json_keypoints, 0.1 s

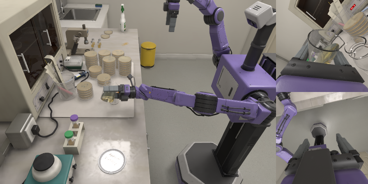R 460 -168 1309, 0 0 -100, 0 -100 0, 94. L 800 66 1034, 99 12 7, 11 -45 -89, 74. Camera 677 847 1655, -5 -78 -62, -100 3 3
{"right": {"points": [460.2, -167.8, 1428.7, 460.2, -110.8, 1308.8, 460.1, -224.8, 1308.7]}, "left": {"points": [681.2, 51.9, 1026.1, 805.4, 45.0, 992.4, 794.8, 86.8, 1075.8]}}

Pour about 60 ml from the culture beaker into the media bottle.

{"right": {"points": [459.5, -167.6, 1429.1, 459.5, -110.6, 1309.1, 459.5, -224.6, 1309.0]}, "left": {"points": [680.6, 51.3, 1026.8, 804.5, 48.1, 998.4, 794.3, 81.5, 1075.0]}}
